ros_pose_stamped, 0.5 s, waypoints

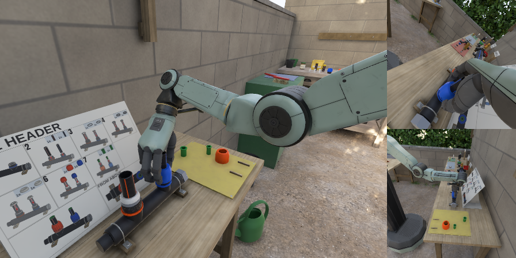R 683 77 109, 0 0 -100, -36 93 0, 54, tips 19 19 149, 31 92 150, 8 92 150, -13 48 80. Base. Camera 287 359 475, 63 -65 -43, -71 -70 2
pose: {position: {x: 0.6830, y: 0.0775, z: 0.1093}, orientation: {x: 0.184, y: -0.983, z: 0.001, w: 0.002}}
gripper: {position: 0.0535}
thumb: {thumb_x: 0.0191, thumb_y: 0.0194, thumb_z: 0.1492}
index: {index_x: 0.0306, index_y: 0.0918, index_z: 0.1503}
middle: {middle_x: 0.0081, middle_y: 0.0922, middle_z: 0.1498}
ring: {ring_x: -0.0134, ring_y: 0.0483, ring_z: 0.0797}
base: {forward: 0.0000, left: 0.0000, turn_left: 0.000}

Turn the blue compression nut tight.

pose: {position: {x: 0.6820, y: 0.0773, z: 0.1104}, orientation: {x: 0.212, y: -0.977, z: 0.001, w: 0.001}}
gripper: {position: 0.0515}
thumb: {thumb_x: 0.0191, thumb_y: 0.0214, thumb_z: 0.1492}
index: {index_x: 0.0306, index_y: 0.0898, index_z: 0.1503}
middle: {middle_x: 0.0081, middle_y: 0.0912, middle_z: 0.1498}
ring: {ring_x: -0.0135, ring_y: 0.0483, ring_z: 0.0792}
base: {forward: 0.0001, left: 0.0000, turn_left: 0.000}
